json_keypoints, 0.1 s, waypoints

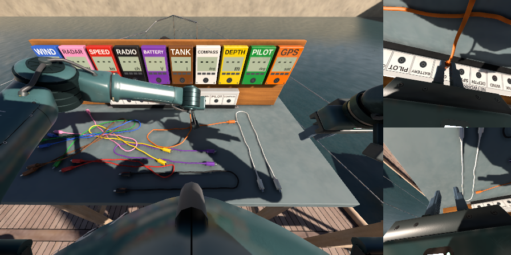R 362 -333 148, 35 0 -94, 0 100 -1, 31. L 612 6 58, 72 1 -70, -1 100 0, 13. Base. Head 0 46. Camera 110 0 440, 70 0 -72, 0 -100 0
{"right": {"points": [320.5, -332.0, 260.2, 362.0, -358.1, 147.7, 361.9, -307.2, 147.4]}, "left": {"points": [525.3, 5.4, 141.2, 611.5, 22.6, 57.8, 611.7, -10.2, 57.7]}, "base": [0.0, 0.0, 0.000], "head": [0.000, 0.801]}

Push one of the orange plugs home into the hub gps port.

{"right": {"points": [320.5, -332.6, 260.3, 361.9, -358.7, 147.8, 361.9, -307.8, 147.5]}, "left": {"points": [531.4, 2.5, 141.7, 617.6, 13.2, 58.3, 617.7, -6.8, 58.3]}, "base": [0.0, 0.2, 0.000], "head": [-0.012, 0.795]}
